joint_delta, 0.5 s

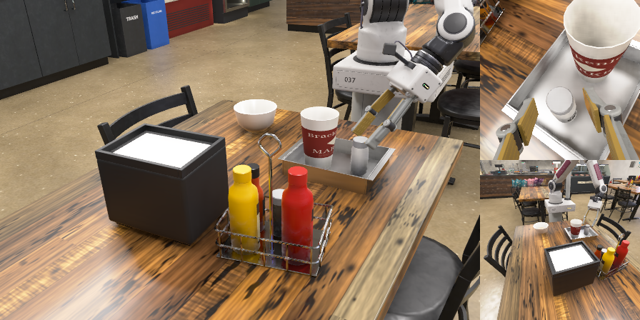R joints -33 40 107 117 -45 -49, 562 141 99, 44 -47 -76, -73 -68 0, 60. Camera 1496 419 519, -74 -49 -45, -53 84 -5

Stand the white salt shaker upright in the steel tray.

R467399483603420382500
